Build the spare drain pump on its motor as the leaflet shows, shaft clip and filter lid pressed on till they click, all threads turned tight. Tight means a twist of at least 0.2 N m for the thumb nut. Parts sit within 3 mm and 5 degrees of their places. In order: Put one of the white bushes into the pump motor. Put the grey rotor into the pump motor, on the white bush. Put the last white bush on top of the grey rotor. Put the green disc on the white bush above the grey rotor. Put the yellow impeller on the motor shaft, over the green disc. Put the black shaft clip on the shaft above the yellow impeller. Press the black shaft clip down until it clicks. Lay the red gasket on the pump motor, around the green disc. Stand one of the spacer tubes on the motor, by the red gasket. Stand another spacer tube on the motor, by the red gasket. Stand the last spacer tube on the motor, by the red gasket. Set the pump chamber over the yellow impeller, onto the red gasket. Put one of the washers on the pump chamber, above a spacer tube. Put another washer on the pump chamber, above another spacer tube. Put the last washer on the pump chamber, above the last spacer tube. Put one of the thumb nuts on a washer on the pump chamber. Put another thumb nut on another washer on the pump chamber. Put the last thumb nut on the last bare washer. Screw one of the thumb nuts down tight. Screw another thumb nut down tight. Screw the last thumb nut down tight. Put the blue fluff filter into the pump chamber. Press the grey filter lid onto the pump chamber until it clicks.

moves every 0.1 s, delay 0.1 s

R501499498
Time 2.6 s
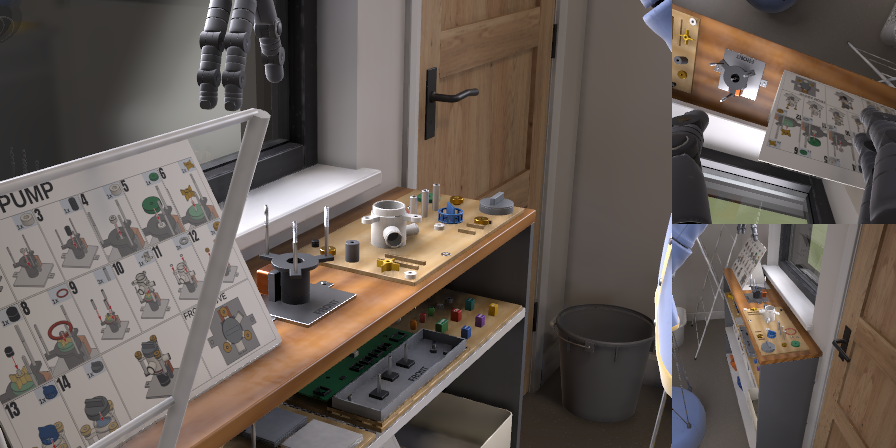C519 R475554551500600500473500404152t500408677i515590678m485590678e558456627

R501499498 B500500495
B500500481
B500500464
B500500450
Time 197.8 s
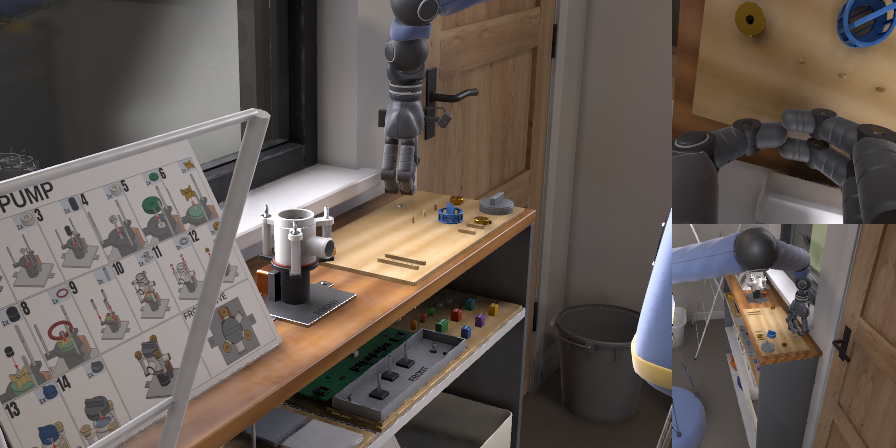C519 R531633698499600500472500404000t500491657i515507659m485506659e631511721

R500499499
hold
hold
Rt500498500i500502500m500502500
R501499498t500493501i500508501m500508501
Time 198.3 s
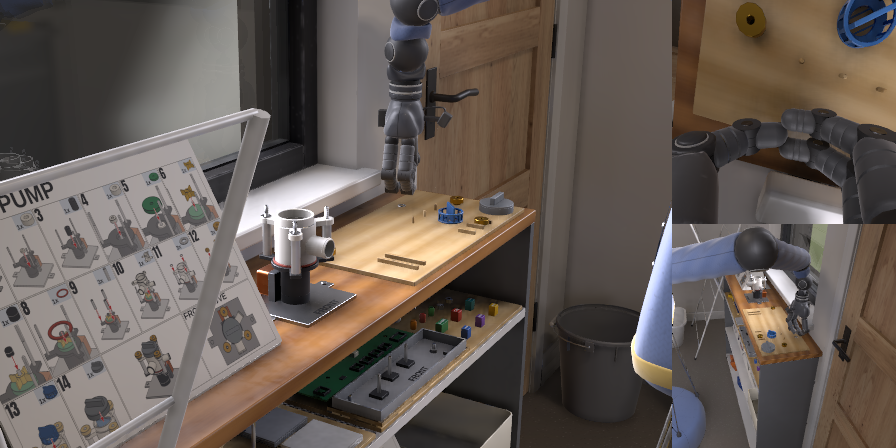C519 R531633698500600500472500404000t500491657i515507659m485506659e631511721

Rt500489502i500511501m500512501
Rt500491501
hold
hold
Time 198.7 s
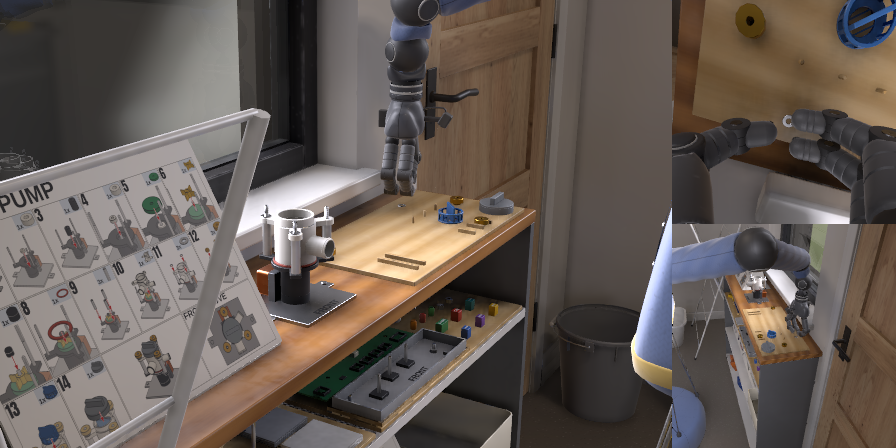C519 R531633698500600500472500404013t500481659i515517660m485517660e631511721

R502499495i500501500
R503499491
R503499493
hold
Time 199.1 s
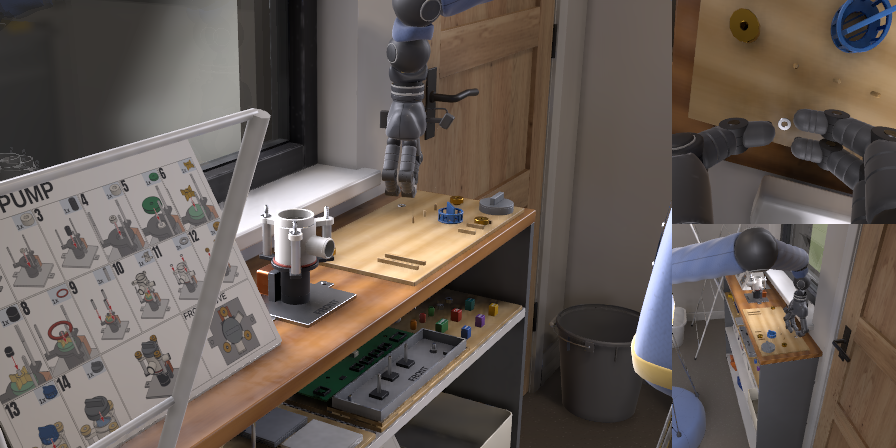C519 R532633696500600500472500404016t500480659i515518660m485518660e631511722

hold
hold
R500502498
R500505498
R500508499500499499500e496505501
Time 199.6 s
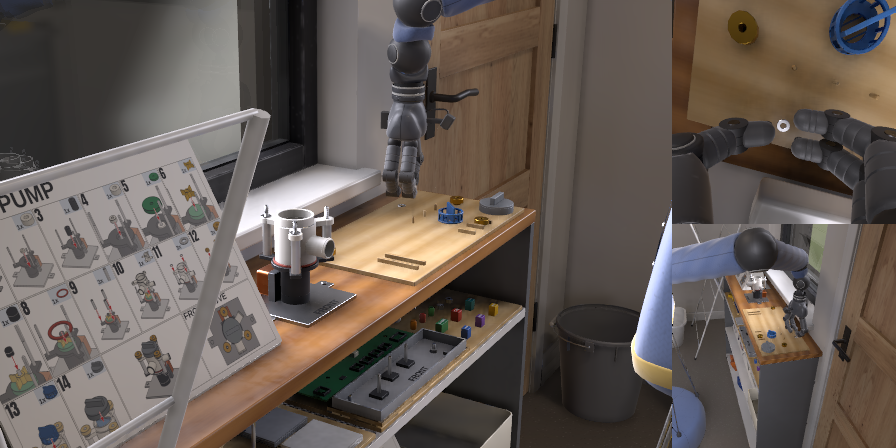C519 R532633696500600500472500404016t500480659i515518660m485518660e631511722

R501508499e495504500
R501507499500500500500e498505501
R500506498
R500504499
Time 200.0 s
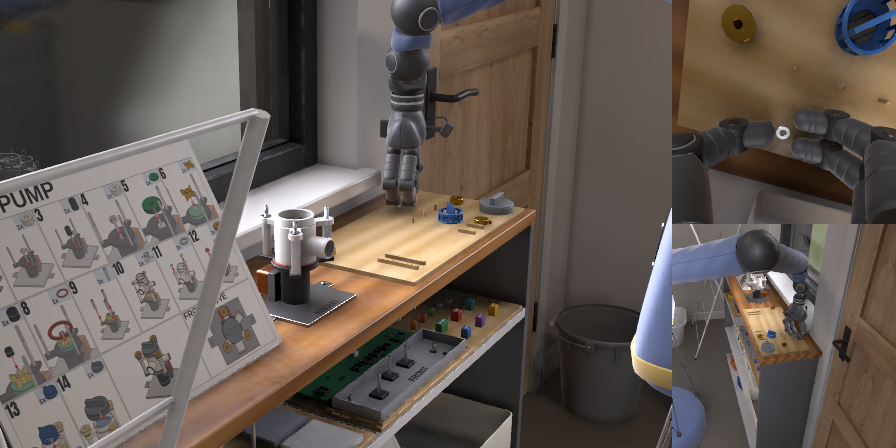C519 R532637696501600500472500404016t500480659i515518660m485518660e630513722

R500502499
hold
hold
Rt500505500i500495500m500495500
hold
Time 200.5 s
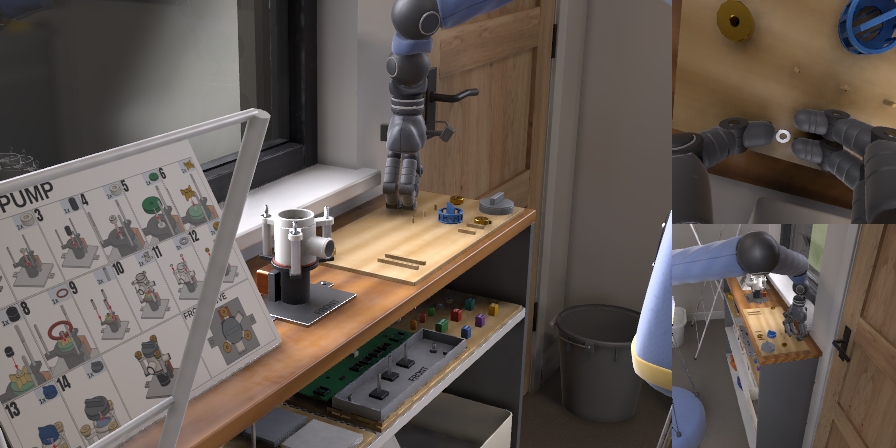C519 R532639696500600500472500404016t500480659i515518660m485518660e629513722

Rt500505500i500495500
Rt500504500i500495500m500495500
Rt500499500i500495500m500500501
Ri500495500
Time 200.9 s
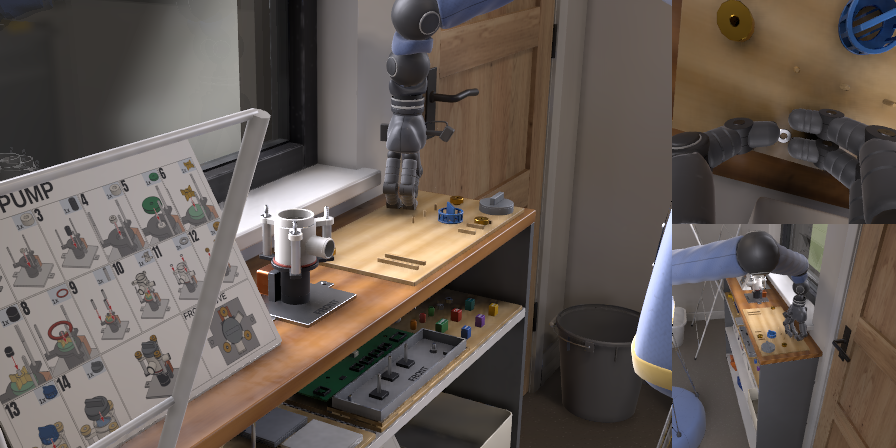C519 R532639696500600500472500404007t500485659i515513660m485515660e629513722

Rt500500499i500500499m500499499
Rt500503499i500500499m500497499
Rt500504499i500500499
hold
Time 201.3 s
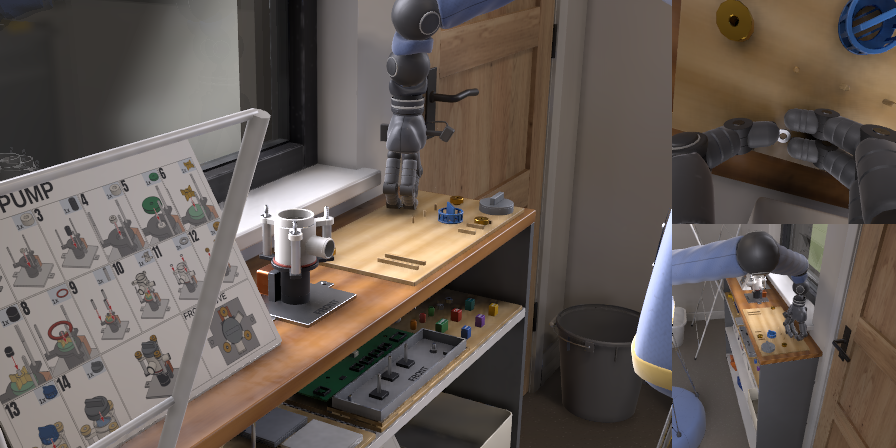C519 R532639696500600500472500404005t500484658i515510659m485514660e630514722

R500499499
R500497498
R500495498
R500492499i500499500m500495498
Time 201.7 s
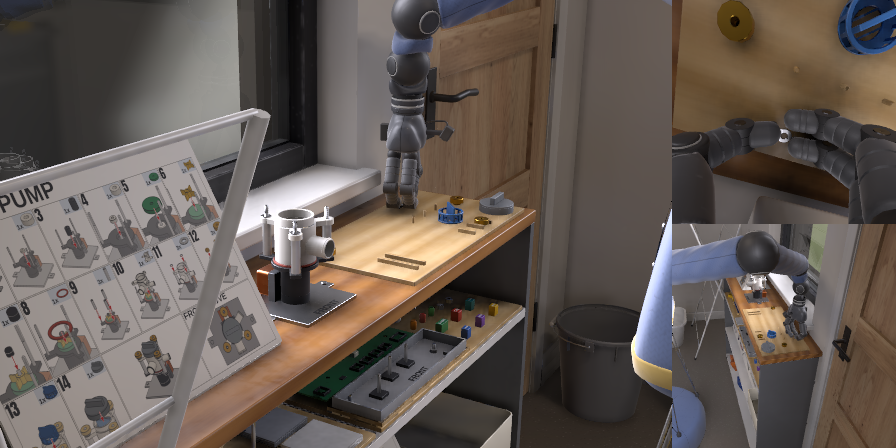C519 R532638696500600500472500404004t500485659i515509659m485515661e630513722

R500490499
R500489498
R501489498
R501490499
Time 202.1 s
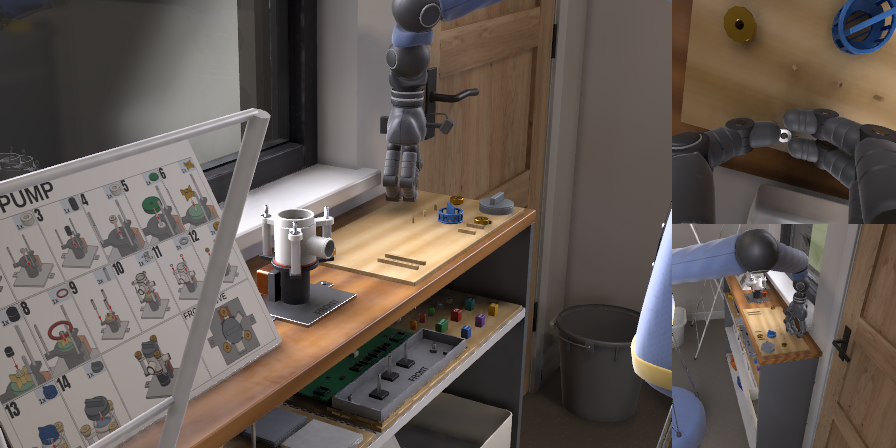C519 R532635696500600500472500404004t500485659i515508659m485515661e630512722

R500492499
hold
hold
hold
R498496490500498500500
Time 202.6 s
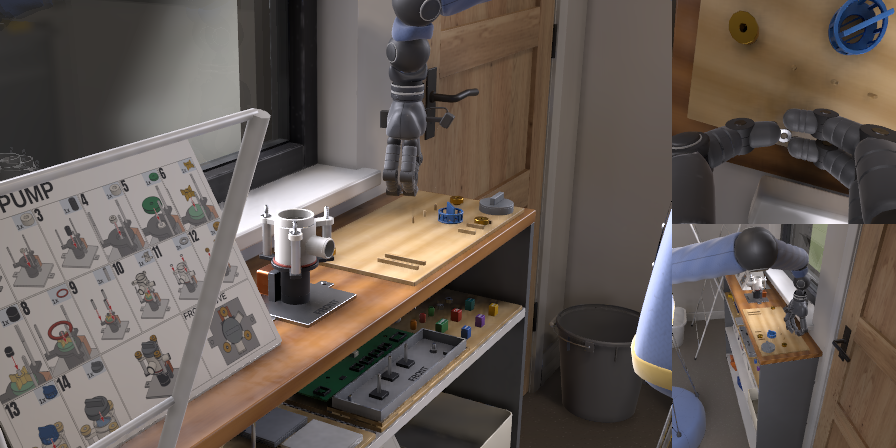C519 R532633696500600500472500404004t500485659i515508659m485515661e631511721

R494492479500495500500e490494495
R489487465501490500500e481488490
R485483454500487500500e475487487
R482481445500485500500e471486484
